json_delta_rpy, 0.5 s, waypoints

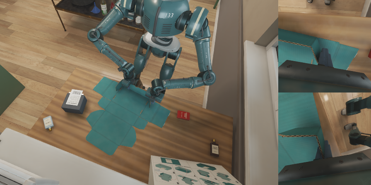R 392 -52 764, 1 0 -100, -100 5 -1, 3. L 433 158 785, 1 0 -100, 5 100 0, 0. Base. Camera 919 253 1722, -47 -19 -86, -45 89 4

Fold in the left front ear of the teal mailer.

{"right": {"position": {"x": -1.0, "y": 0.0, "z": -1.0}, "rotation": {"roll": 0.0, "pitch": 0.0, "yaw": 0.8}, "grip": 0.00}, "left": {"position": {"x": -2.7, "y": -72.2, "z": -0.6}, "rotation": {"roll": 0.0, "pitch": -0.2, "yaw": 0.0}}}
